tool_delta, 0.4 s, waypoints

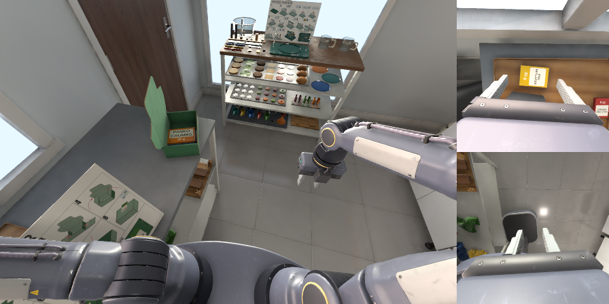R 255 522 286, 0 100 0, 99 0 -15, 40. L -827 598 -68, -29 95 10, 33 0 94, 104. Base. Head 8 52. Camera 705, 0 79 62, 100 0 0

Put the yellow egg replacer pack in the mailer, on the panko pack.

R500499500500501499500 L482505569 B500500500 E500500
